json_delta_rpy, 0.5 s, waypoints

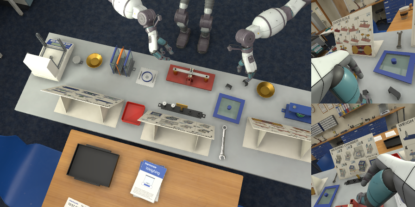R 744 -13 246, 9 79 -60, 98 -18 -9, 9, tips 21 37 153, 23 79 155, 9 54 92. L 697 440 127, 12 -7 -99, -67 -74 -3, 35, tips 21 -20 153, 21 -96 155, 9 -54 92. Base. Camera 1622 269 1933, -32 -15 -94, -28 96 -6

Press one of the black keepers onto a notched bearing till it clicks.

{"right": {"position": {"x": 0.1, "y": -36.9, "z": 20.8}, "rotation": {"roll": 0.0, "pitch": 0.1, "yaw": 0.2}, "thumb": {"thumb_x": 0.4, "thumb_y": 0.7, "thumb_z": 0.0}, "index": {"index_x": 0.4, "index_y": -0.8, "index_z": 0.0}, "middle": {"middle_x": 0.0, "middle_y": 0.0, "middle_z": 0.2}}, "left": {"position": {"x": -6.3, "y": 32.1, "z": -68.6}, "rotation": {"roll": 15.7, "pitch": 15.1, "yaw": -5.6}, "thumb": {"thumb_x": 0.1, "thumb_y": 0.3, "thumb_z": 0.0}, "index": {"index_x": -0.2, "index_y": -0.2, "index_z": 0.0}, "middle": {"middle_x": 0.0, "middle_y": 0.1, "middle_z": -0.3}}, "base": {"forward": 0.0, "left": -0.1, "turn_left": 0.0}}
